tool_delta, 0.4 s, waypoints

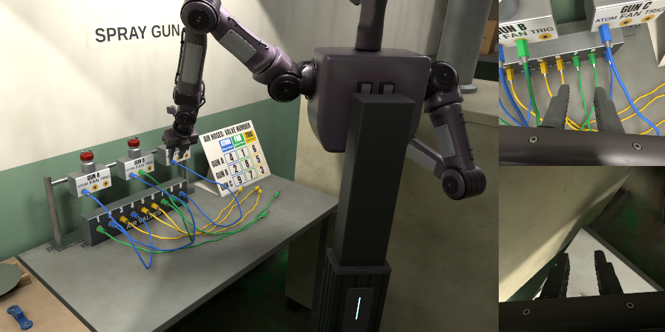R 484 631 1498, -9 89 44, -5 44 -90, 28. L -242 555 1358, -27 87 42, 84 0 55, 28. Base. Camera 846, 1 40 92, 100 -3 0

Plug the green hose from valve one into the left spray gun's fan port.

R499500500500500499500 L509606505486500525500 B500500500
